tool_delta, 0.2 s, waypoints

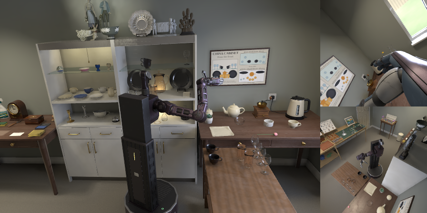R 436 445 1785, 30 13 95, 95 2 -30, 81, tips 13 -9 104, 18 88 105, 3 88 106, -11 88 102, -23 85 87. Base. Camera 1790, -2 35 94, 100 6 0

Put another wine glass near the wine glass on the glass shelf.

R500500499t500499501m500500500r500500500l500500500 B489448472
